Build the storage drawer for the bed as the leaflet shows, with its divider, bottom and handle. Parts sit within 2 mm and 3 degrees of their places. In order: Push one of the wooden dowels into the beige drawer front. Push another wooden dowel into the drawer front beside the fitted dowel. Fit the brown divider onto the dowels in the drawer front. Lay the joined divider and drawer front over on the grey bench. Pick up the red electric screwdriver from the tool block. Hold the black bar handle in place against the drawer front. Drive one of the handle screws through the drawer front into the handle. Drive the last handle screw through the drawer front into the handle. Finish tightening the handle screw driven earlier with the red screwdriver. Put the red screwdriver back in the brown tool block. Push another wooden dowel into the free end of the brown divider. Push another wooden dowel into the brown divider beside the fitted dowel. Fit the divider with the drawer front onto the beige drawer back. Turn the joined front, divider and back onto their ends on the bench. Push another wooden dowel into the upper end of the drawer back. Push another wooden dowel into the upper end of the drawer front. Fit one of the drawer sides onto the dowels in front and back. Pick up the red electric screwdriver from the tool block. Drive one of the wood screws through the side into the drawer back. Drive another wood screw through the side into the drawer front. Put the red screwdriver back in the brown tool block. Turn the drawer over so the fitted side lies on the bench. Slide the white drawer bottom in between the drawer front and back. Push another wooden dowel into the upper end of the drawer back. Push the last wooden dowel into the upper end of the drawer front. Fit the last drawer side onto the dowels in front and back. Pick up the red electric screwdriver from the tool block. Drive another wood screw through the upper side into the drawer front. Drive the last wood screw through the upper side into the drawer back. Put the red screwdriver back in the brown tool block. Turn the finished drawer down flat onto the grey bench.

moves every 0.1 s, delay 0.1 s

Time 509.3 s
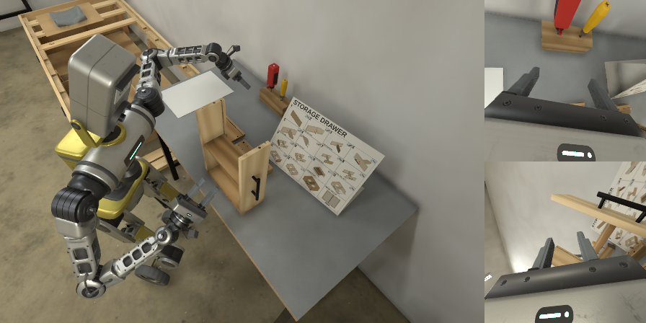C553 R473681361560452564571569486045e377733303 L503701525563575521537494407095e397672519

R493480445474502477500e506480467 L503494547535508494500e487499497
R494482444471504481500e504472460 L501494543534509497500e488499497
R495484442469506487500e498463457 L500494538534511499500
R496487440468508492500e492456458 L500494534533512501500
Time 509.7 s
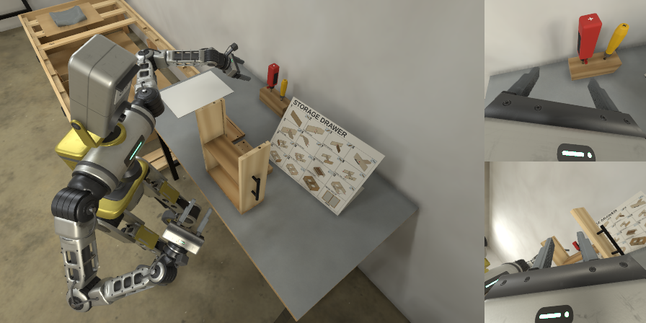C553 R470674338549465580586533461045e377722287 L504698544572553545527538412095e392671518

R497490439467510497500e486450461 L499496530532513504500
R498491437468513502500e482447466 L499498526531514506500
R498493435470516507500e478447473 L499501523530516508500
R498495434473519511500e480449480 L498502521529517509500
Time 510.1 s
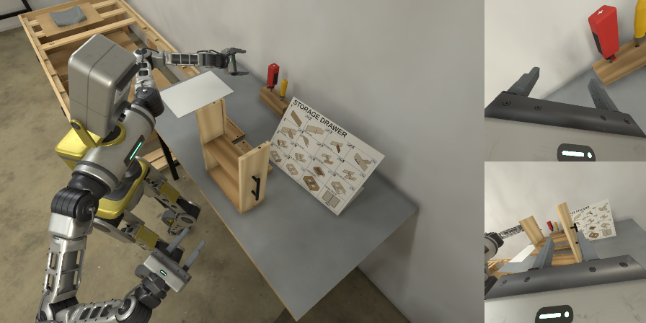C553 R469671315559498580580510441045e372706275 L504696555578537550510572432095e390670517

R498496435478520515500e484457487 L497505519528517511500
R498498439483520516500 L496508516527517513500
R498499452488517513500 L496511514526518514500
R499500468493512509500 L494514514525518516500
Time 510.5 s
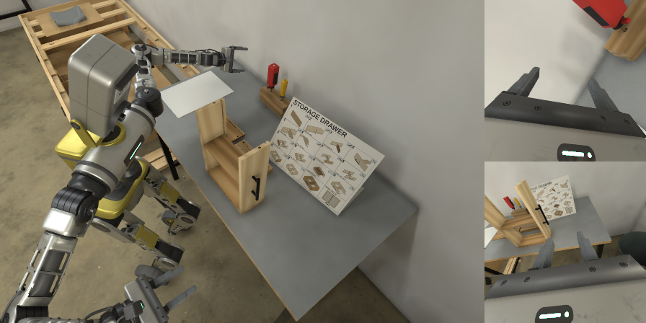C553 R467669286575539553557500418045e365685269 L503699564586531542479594474095e390663517

R500500484497506505500 L492516514523519518500
L491518513522519519500
R500500499500501500500 L489521513521519521500
L486523513519518522500
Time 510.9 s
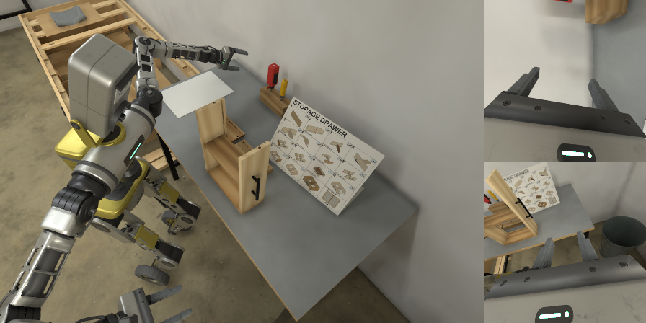C553 R467670280577546545551500414045e365683268 L499707570586542529453587516095e397655518

L483523514517518523500
L481524515516518524500
L478525517515518526500
L475526518514517527500
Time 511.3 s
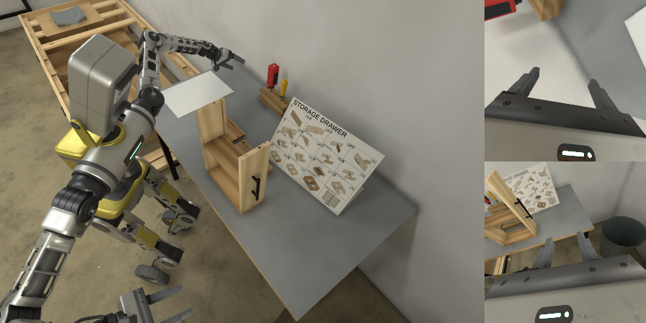C553 R467669280577546545550500414045e365683268 L491717576574564521436558550095e407650518

L471525518512516529500
L469523519510515529500
L469522519509513528500
L472523517507511525500
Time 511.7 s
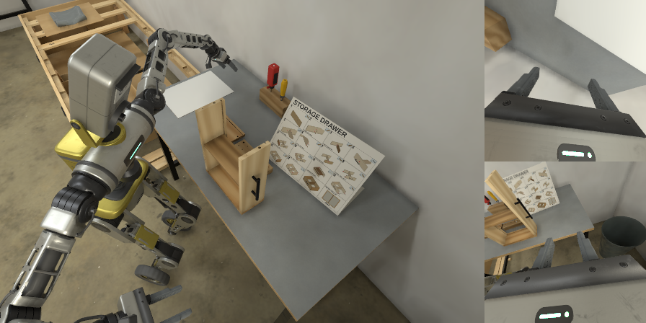C553 R467669280577546545550500414045e365683268 L479727584546587519435519573095e419651518

L480523512505507518500
L489522506502504510500
L495518503
L498512501501500501500
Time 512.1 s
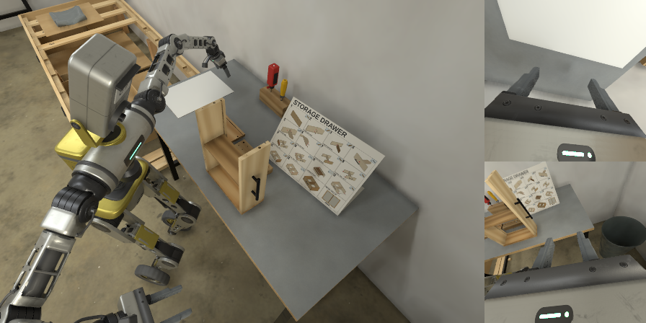C553 R467669280577545545550500414045e365683268 L471737588528594520440501580095e425657519

L500505500
L500501500
hold
hold
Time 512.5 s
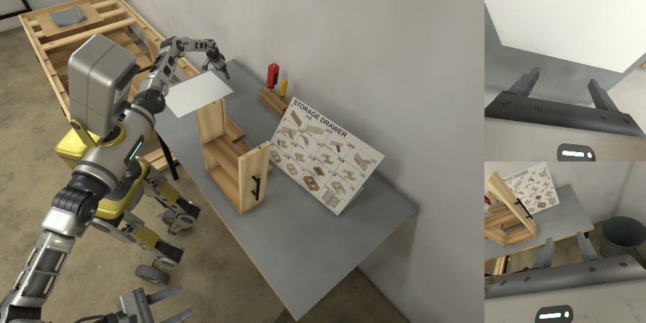C553 R467669280577545545550500414045e365683268 L471739589527594521440500580095e425657519

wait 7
L500503500
L501508501
L502514501
L502517501500501500500
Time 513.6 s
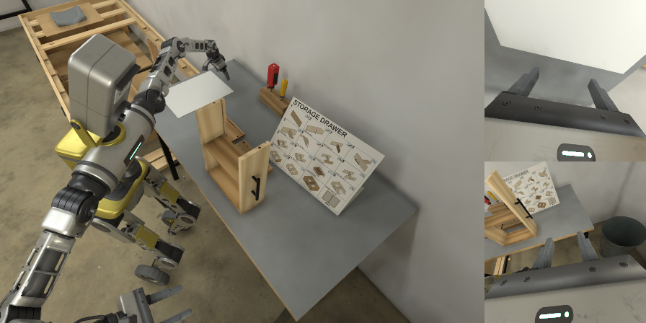C553 R467669280577545545550500414045e365683268 L472741589527594521440500580095e427660519

L501516500
L499513499
L496508497
L492504495
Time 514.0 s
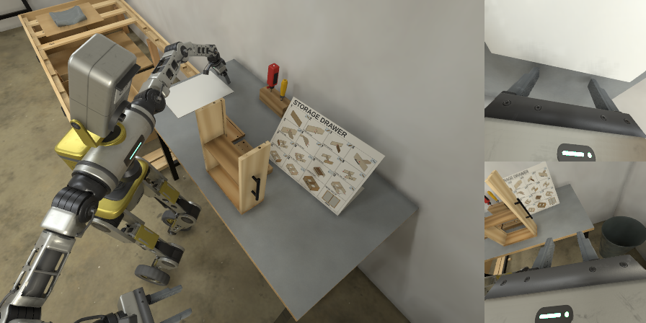C553 R467669280577546545550500414045e365683268 L472747589527594521440500580095e428663519

L488500492
L486501489
L485501488
L484501488
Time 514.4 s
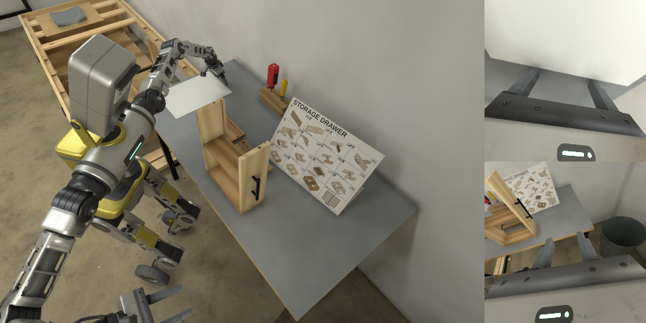C553 R467669280577545545550500414045e365683268 L467747585528594522440499580095e423656519

L484501488
L485501489
L485501489
L485501488
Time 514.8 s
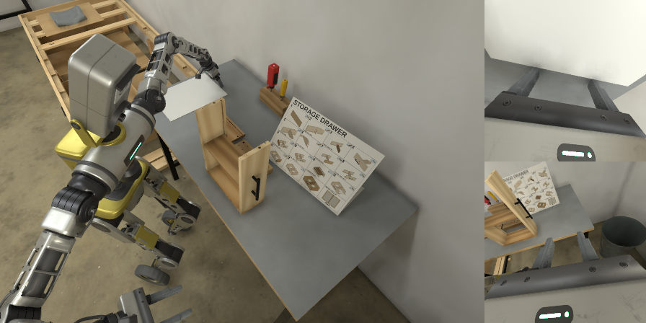C553 R467669280577545545550500414045e365683268 L461747581528594521440499580095e418651518

L484501488
L484501488
L485501488
L485502489
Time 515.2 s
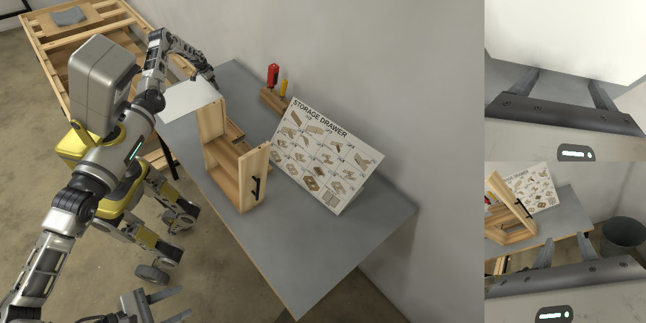C553 R467669280577545545550500414045e365683268 L454747576528593522440499580095e413646517

L485501488
L484501488
L484501489
L485501489
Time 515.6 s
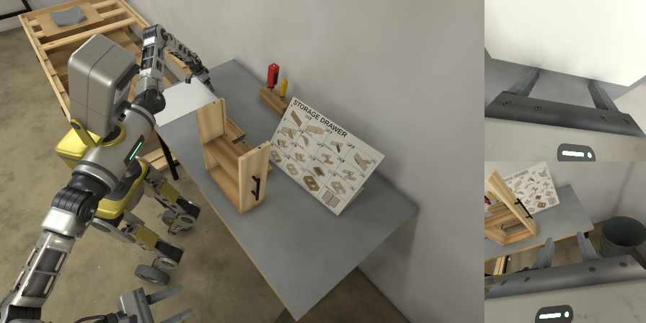C553 R467669280577546545550500414045e365683268 L448747571528594521440499580095e409642516

L485501489
L484501488
L484501489
L485501489
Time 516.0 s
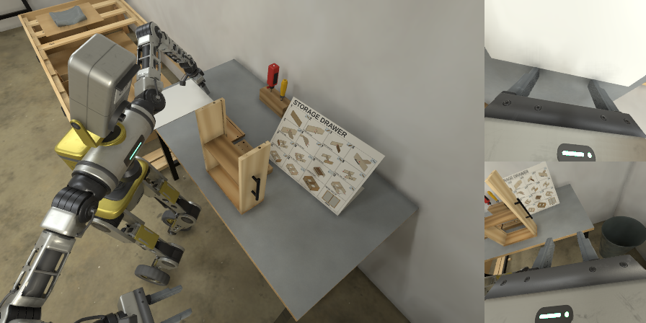C553 R467669280577546545550500414045e365683268 L441747566528594521440500580095e404639515

L485501489
L484501488
L485501489
L486500490
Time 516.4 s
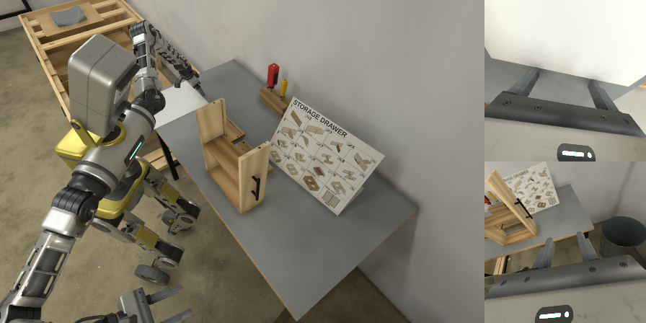C553 R467669280577546545550500414045e365683268 L435747561528594521440500580095e399637513

L489500492
L493500495
hold
hold
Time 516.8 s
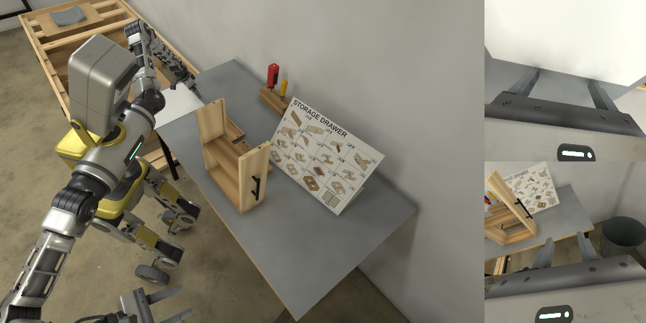C553 R467669280577545545550500414045e365683268 L431747558528594521440500580095e396636512

L502498502
L503494503
L504485504
L504477503
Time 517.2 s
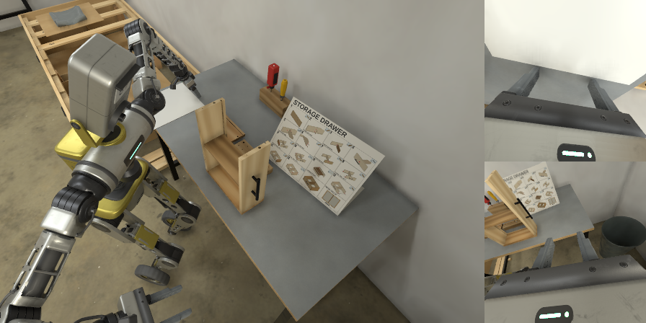C553 R467669280577546545550500414045e365683268 L432746559527594521440500580095e397634511

L503477502
L501482501
L500490500
L500497500
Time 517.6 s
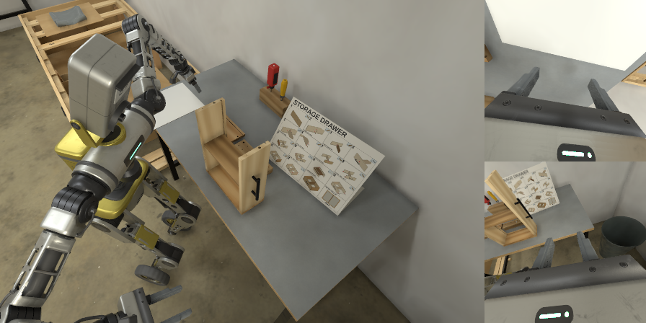C553 R467669280577546545550500414045e365683268 L433737560527594521440499580095e397629508

hold
hold
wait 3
L500501500
hold
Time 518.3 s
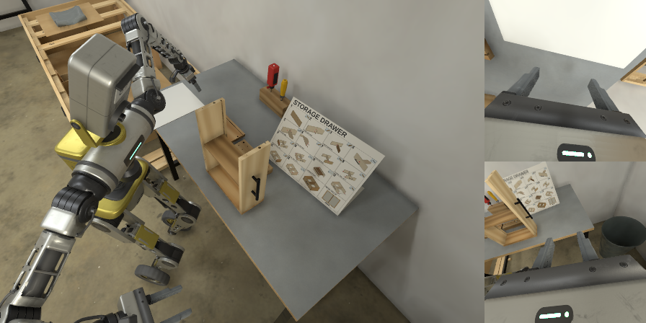C553 R467669280577546545550500414045e365683268 L433737560527594521440500580095e397629508

hold
hold
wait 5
L500492500
L500483500
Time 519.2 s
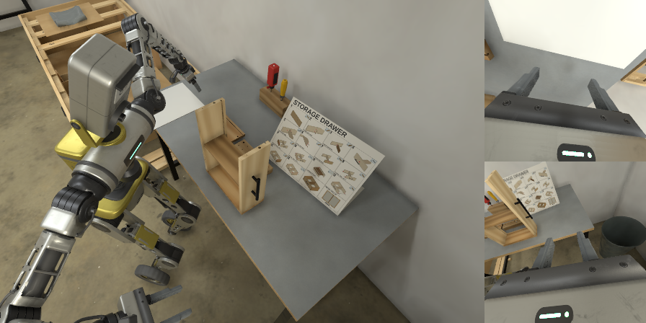C553 R467669280577546545550500414045e365683268 L433736560527594521440500580095e397628507

L500470501
L500461500
L500457500
L500460499499500500500
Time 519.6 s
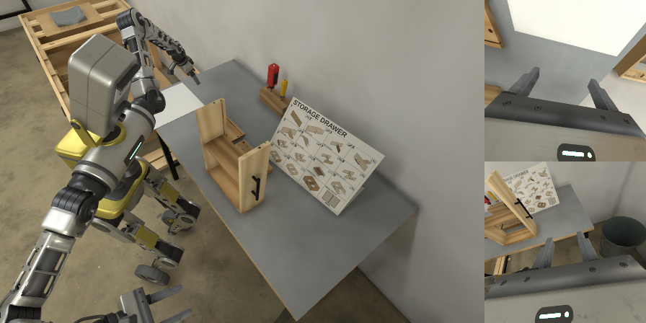C553 R467669280577546545550500414045e365683268 L433721560527594521440499580095e396620500

L500471499e510483485
L500483501e521486490
L500493501e517492495
L500498501e506497499
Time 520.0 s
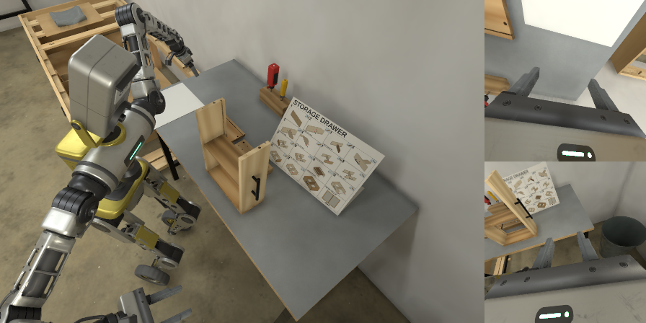C553 R467669280577546545550500414045e365683268 L433712560527594520440500580095e402614496

Le501500500
hold
hold
hold
L504501499500502499500
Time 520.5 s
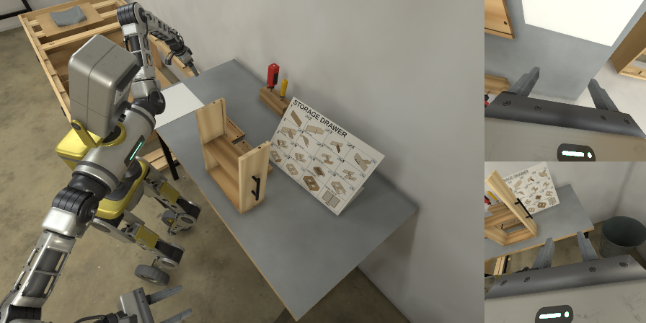C553 R467669280577545545550500414045e365683268 L433712560527594520440500580095e402614496

L513505494499505498500
L525511488497509497500
L539515481496514495500
L553516472495519493500
